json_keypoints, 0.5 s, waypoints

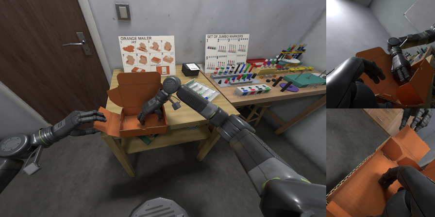R 510 -44 817, 1 0 -100, -10 100 0, 69, tips 18 4 125, 22 90 125, 6 86 124, -10 41 64, -21 39 59. L 470 170 892, 31 -75 -58, -22 54 -81, 46, tips 14 -15 124, 24 -76 125, 6 -76 126, -10 -40 66, -21 -40 59. Base. Head -12 36. Camera 154 -17 1269, 68 -17 -71, -21 -98 3
{"right": {"points": [508.3, -44.0, 936.5, 514.0, -88.3, 816.7, 505.2, -0.2, 816.4], "thumb": [18.1, 4.1, 124.6], "index": [22.0, 89.6, 124.7], "middle": [5.8, 85.7, 124.3], "ring": [-9.7, 40.7, 64.3], "little": [-21.3, 39.3, 58.6]}, "left": {"points": [432.0, 259.6, 962.0, 462.3, 187.3, 865.4, 476.9, 152.0, 918.8], "thumb": [14.5, -15.4, 124.5], "index": [23.9, -75.7, 125.1], "middle": [6.0, -76.4, 125.6], "ring": [-9.8, -40.3, 65.8], "little": [-21.1, -39.5, 59.0]}, "base": [0.0, 0.0, 0.000], "head": [-0.212, 0.637]}

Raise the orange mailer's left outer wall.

{"right": {"points": [506.9, -43.6, 915.4, 512.2, -91.6, 796.7, 502.3, -2.2, 794.1], "thumb": [15.4, 5.2, 125.0], "index": [23.5, 89.6, 125.5], "middle": [6.0, 89.3, 125.5], "ring": [-10.1, 40.8, 63.6], "little": [-21.0, 39.3, 58.7]}, "left": {"points": [443.5, 189.4, 996.0, 463.2, 109.5, 903.2, 471.8, 75.7, 955.4], "thumb": [15.5, -18.4, 124.5], "index": [24.0, -75.9, 125.1], "middle": [6.0, -76.8, 125.5], "ring": [-9.8, -40.3, 65.5], "little": [-21.3, -39.6, 58.4]}, "head": [-0.211, 0.637]}
